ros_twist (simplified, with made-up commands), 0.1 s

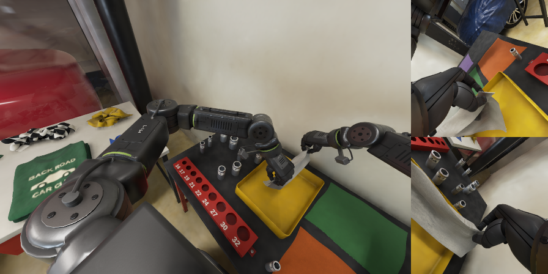R 654 -63 205, 25 -6 -97, 27 96 0, 0, tips 11 30 104, 14 42 105, 6 38 53, -9 36 47, -19 35 42. L 443 0 205, 16 -5 -99, 26 97 -1, 0, tips 12 -32 103, 15 -45 104, 6 -38 52, -8 -36 47, -18 -35 43. Base. Head 36 44. Camera 122 49 629, 58 43 -69, 59 -81 0

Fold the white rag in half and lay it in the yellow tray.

right_twist: {linear: {x: -0.100, y: -0.022, z: 0.014}, angular: {x: 0.00, y: -0.01, z: 0.04}}
right_gripper: {position: 0.000}
right_thumb: {thumb_x: 0.000, thumb_y: 0.000, thumb_z: 0.000}
right_index: {index_x: 0.000, index_y: 0.000, index_z: 0.000}
right_middle: {middle_x: 0.000, middle_y: 0.000, middle_z: 0.000}
right_ring: {ring_x: 0.000, ring_y: 0.000, ring_z: 0.000}
right_little: {little_x: 0.000, little_y: 0.000, little_z: 0.000}
left_twist: {linear: {x: -0.092, y: -0.002, z: 0.010}, angular: {x: 0.00, y: 0.00, z: 0.00}}
left_gripper: {position: 0.000}
left_thumb: {thumb_x: 0.000, thumb_y: 0.000, thumb_z: 0.000}
left_index: {index_x: 0.000, index_y: 0.000, index_z: 0.000}
left_middle: {middle_x: 0.000, middle_y: 0.000, middle_z: 0.000}
left_ring: {ring_x: 0.000, ring_y: 0.000, ring_z: 0.000}
left_little: {little_x: 0.000, little_y: 0.000, little_z: 0.000}
cmd_vel: {linear: {x: 0.000, y: 0.000}, angular: {z: 0.00}}
head: {pan: 0.00, tilt: 0.00}
